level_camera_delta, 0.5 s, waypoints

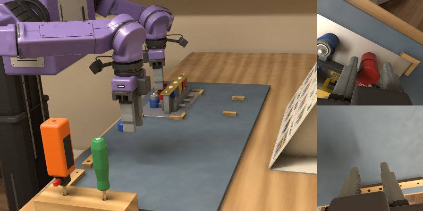R -88 431 1091, 0 100 0, -33 0 -95, 35. L -32 491 1589, 0 100 0, 2 0 100, 40. Base. Camera 558, -2 34 94, 100 7 0

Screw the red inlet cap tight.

L504500492500381500500 B500500500
